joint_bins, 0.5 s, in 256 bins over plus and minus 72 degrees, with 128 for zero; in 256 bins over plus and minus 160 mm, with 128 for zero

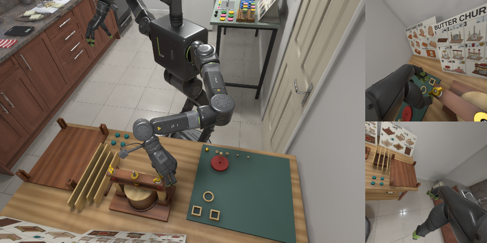R joints 40 114 -2 138 107 -73 44, 272 -318 437, 0 0 -100, 100 0 0, 96, tips 15 -12 123, 21 106 124, 4 106 125, -13 107 122, -28 104 102. L joints 82 58 -79 85 51 -109 111, 491 477 245, 0 0 -100, 3 -100 0, 40, tips 13 -21 124, 24 -76 125, 6 -76 125, -10 -40 66, -22 -39 59. Torso joints 370. Base. Camera 696 861 1042, -42 -52 -74, -74 67 -4

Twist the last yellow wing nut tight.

128 128 128 128 128 128 128 255 128 128 128 128 128 128 128 128 128 128 128 128 128 128 128 128 124 128 125 127 128 129 117 129 131 129 128 128 128 128 128 128 128 128 128 128 128 128 128 128 128 128
